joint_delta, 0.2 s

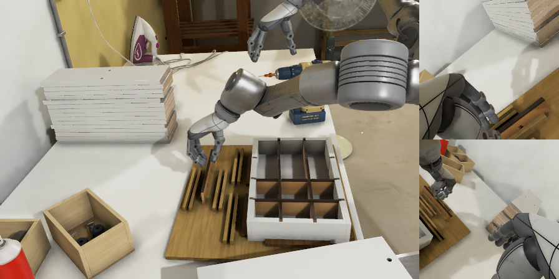R joints 26 117 -8 120 -78 61 -145, 462 -372 268, 0 0 -100, 100 0 0, 104, tips 9 -10 133, 25 112 135, 7 113 135, -11 113 131. L joints 107 21 -106 86 70 -47 84, 712 -142 90, -1 0 -100, -95 32 1, 9, tips 17 -38 134, 24 -63 136, 7 -63 136, -11 -63 131. Torso joints 619. Base. Camera 790 760 676, -8 -86 -51, -99 15 -9

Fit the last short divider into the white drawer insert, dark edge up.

R501500499500500500500500 L493484497484487489526501t500500500i500499499m500500500r500500500 B500500500
